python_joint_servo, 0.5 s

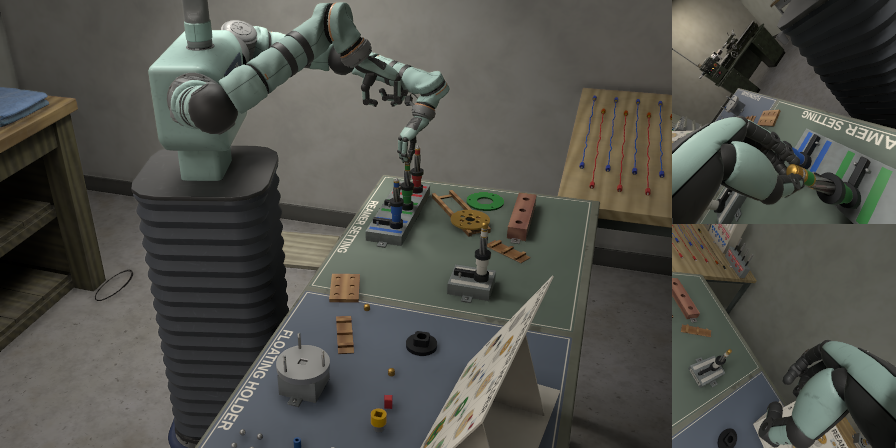R joints 82 90 -49 107 119 -100 70, 456 -333 1392, 0 0 -100, 100 0 0, 14, tips 14 21 91, 14 58 92, 5 36 62. L joints 71 33 -67 54 148 -101 -63, 505 111 1078, 0 0 -100, 54 84 0, 5, tips 13 -29 104, 20 -49 106, 4 -46 105. Torso joints 429. Base. Camera 509 -1816 1952, -9 87 -49, 100 9 -3
right.servo_j([1.437, 1.566, -0.861, 1.859, 2.082, -1.739, 1.219])
right.gripper.move(0.014)
right.move_thumb(0.014, 0.021, 0.091)
right.move_index(0.014, 0.058, 0.092)
right.move_middle(0.005, 0.036, 0.062)
left.servo_j([1.234, 0.582, -1.171, 0.947, 2.580, -1.760, -1.095])
left.gripper.move(0.005)
left.move_thumb(0.013, -0.029, 0.104)
left.move_index(0.020, -0.049, 0.106)
left.move_middle(0.004, -0.046, 0.105)
torso.move(0.429)
base.move(0.000, 0.000, 0.000)

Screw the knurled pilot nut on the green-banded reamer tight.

right.servo_j([1.440, 1.566, -0.860, 1.855, 2.086, -1.742, 1.218])
right.move_thumb(0.014, 0.020, 0.091)
left.servo_j([1.192, 0.870, -1.288, 1.479, 2.063, -0.962, -0.375])
left.gripper.move(0.010)
left.move_thumb(0.013, -0.026, 0.104)
left.move_index(0.020, -0.052, 0.106)
left.move_middle(0.004, -0.049, 0.105)
torso.move(0.428)
